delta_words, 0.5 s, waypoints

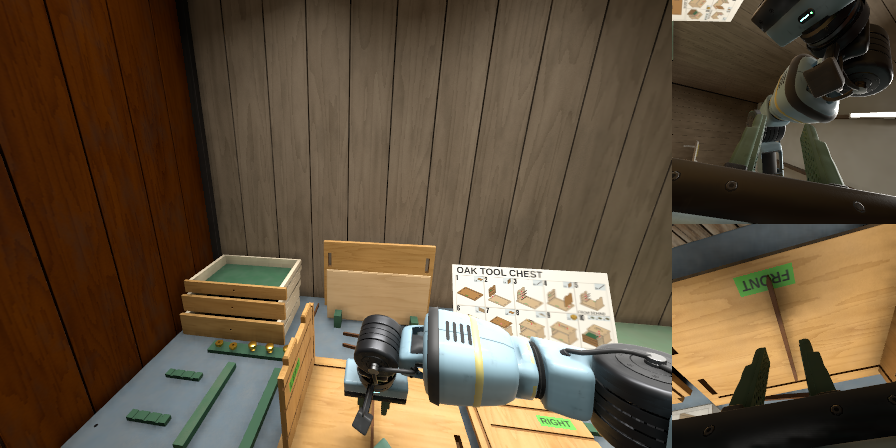R 76 512 406, 3 96 26, -99 -1 15, 33. L 74 409 244, 78 -47 41, -51 -86 0, 38. Base. Head -4 17. Camera 618, 0 29 96, 100 0 0

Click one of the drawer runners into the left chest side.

R right 3 down 40 away 10 tipaway 0 close 19 L right 0 tipaway 0 B500500500
